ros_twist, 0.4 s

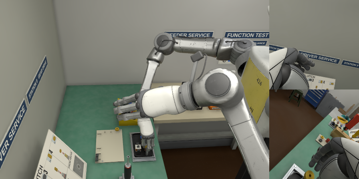R 517 -42 885, 0 3 -100, -22 98 3, 31, tips 15 27 134, 26 74 135, 7 74 135, -11 43 71. L 586 265 1394, 34 -66 -67, -90 -44 -3, 104, tips 9 10 133, 25 -112 135, 7 -113 135, -11 -113 131. Camera 600 762 1776, 0 -83 -56, -100 -2 4

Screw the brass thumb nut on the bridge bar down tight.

right_twist: {linear: {x: 0.002, y: 0.003, z: -0.002}, angular: {x: -0.02, y: 0.00, z: 1.97}}
right_gripper: {position: 0.031}
right_thumb: {thumb_x: 0.000, thumb_y: 0.000, thumb_z: 0.000}
right_index: {index_x: 0.000, index_y: 0.000, index_z: 0.000}
right_middle: {middle_x: 0.000, middle_y: 0.000, middle_z: 0.000}
right_ring: {ring_x: 0.000, ring_y: 0.000, ring_z: 0.000}
left_twist: {linear: {x: 0.000, y: 0.002, z: 0.000}, angular: {x: 0.00, y: 0.00, z: 0.00}}
left_gripper: {position: 0.104}
left_thumb: {thumb_x: 0.000, thumb_y: 0.000, thumb_z: 0.000}
left_index: {index_x: 0.000, index_y: 0.000, index_z: 0.000}
left_middle: {middle_x: 0.000, middle_y: 0.000, middle_z: 0.000}
left_ring: {ring_x: 0.000, ring_y: 0.000, ring_z: 0.000}
